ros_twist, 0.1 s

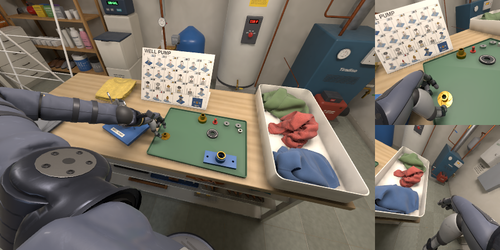R 516 -325 274, 0 0 -100, 100 0 0, 96, tips 15 -12 123, 21 106 124, 4 106 125, -13 107 122, -28 104 102. L 420 420 43, 14 -35 -93, -93 -36 0, 29, tips 15 -16 124, 15 -77 126, 7 -43 74, -10 -41 66, -21 -39 60. Base. Head 36 47. Camera 115 47 585, 55 40 -73, 59 -81 0

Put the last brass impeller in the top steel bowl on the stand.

right_twist: {linear: {x: 0.000, y: 0.000, z: 0.000}, angular: {x: 0.00, y: 0.00, z: 0.00}}
right_gripper: {position: 0.096}
right_thumb: {thumb_x: 0.000, thumb_y: 0.000, thumb_z: 0.000}
right_index: {index_x: 0.000, index_y: 0.000, index_z: 0.000}
right_middle: {middle_x: 0.000, middle_y: 0.000, middle_z: 0.000}
right_ring: {ring_x: 0.000, ring_y: 0.000, ring_z: 0.000}
right_little: {little_x: 0.000, little_y: 0.000, little_z: 0.000}
left_twist: {linear: {x: 0.004, y: -0.013, z: -0.064}, angular: {x: 0.00, y: 0.00, z: 0.00}}
left_gripper: {position: 0.018}
left_thumb: {thumb_x: 0.000, thumb_y: -0.016, thumb_z: 0.000}
left_index: {index_x: 0.000, index_y: 0.000, index_z: 0.000}
left_middle: {middle_x: 0.000, middle_y: 0.000, middle_z: 0.000}
left_ring: {ring_x: 0.000, ring_y: 0.000, ring_z: 0.000}
left_little: {little_x: 0.000, little_y: 0.000, little_z: 0.000}
cmd_vel: {linear: {x: 0.000, y: 0.000}, angular: {z: 0.00}}
head: {pan: 0.00, tilt: 0.00}
